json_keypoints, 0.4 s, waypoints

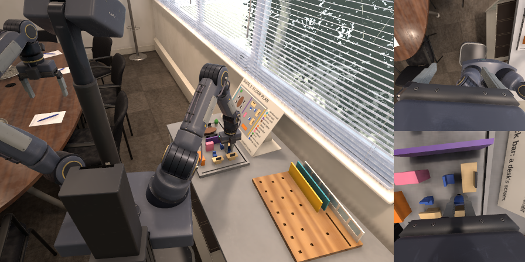R 404 -456 51, 0 0 -100, 24 -97 0, 20. L 277 270 513, 0 0 -100, 0 -100 0, 110. Base. Camera -568 -225 958, 79 -5 -62, -8 -100 -2
{"right": {"points": [404.3, -455.7, 171.0, 399.3, -436.5, 51.0, 408.7, -474.9, 51.0]}, "left": {"points": [277.6, 270.1, 633.3, 277.3, 205.2, 513.3, 277.3, 335.2, 513.4]}, "base": [0.0, 0.0, 0.000]}

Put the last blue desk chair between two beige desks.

{"right": {"points": [404.2, -455.6, 157.0, 401.6, -446.0, 37.0, 406.4, -465.4, 37.0]}, "left": {"points": [276.9, 270.0, 633.4, 276.8, 205.1, 513.4, 276.8, 335.1, 513.5]}, "base": [0.1, -0.6, 0.000]}
